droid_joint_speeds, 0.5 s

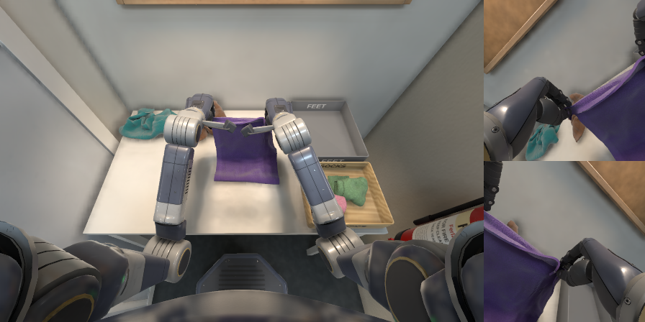R joints 12 20 -35 103 -12 -62 25, 577 -93 1014, 42 2 -91, 91 4 42, 3, tips 15 36 125, 21 54 127, 5 55 125, -13 47 121, -27 49 110. L joints -22 19 9 104 -12 -62 8, 579 105 1028, 41 -2 -91, -91 5 -41, 0, tips 15 -37 125, 22 -52 126, 4 -52 126, -13 -47 122, -27 -49 110. Torso joints 661. Base. Head 0 58. Camera 102 0 1508, 53 0 -85, 0 -100 0

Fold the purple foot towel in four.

[0.00, 0.04, 0.02, -0.22, 0.03, 0.17, 0.02, 1.00, 0.000, 0.000, 0.000, 0.000, 0.000, 0.000, 0.000, 0.000, 0.000, 0.000, 0.000, 0.000, 0.000, 0.000, 0.000, 0.04, 0.07, 0.01, -0.26, 0.03, 0.15, -0.01, 1.00, 0.000, 0.000, 0.000, 0.000, 0.000, 0.000, 0.000, 0.000, 0.000, 0.000, 0.000, 0.000, 0.000, 0.000, 0.000, 0.000, 0.000, 0.000, 0.000, 0.00, 0.00]
